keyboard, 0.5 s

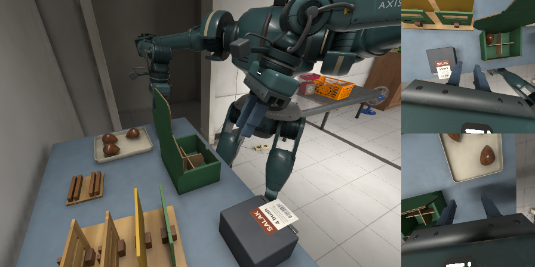R -160 314 652, -15 99 -7, -41 0 91, 58. L 92 197 349, -34 94 -4, -10 1 100, 28. Base. Camera 444, 0 52 85, 100 0 0

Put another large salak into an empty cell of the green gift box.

R> a83 f31 w32 k2 e5 j5
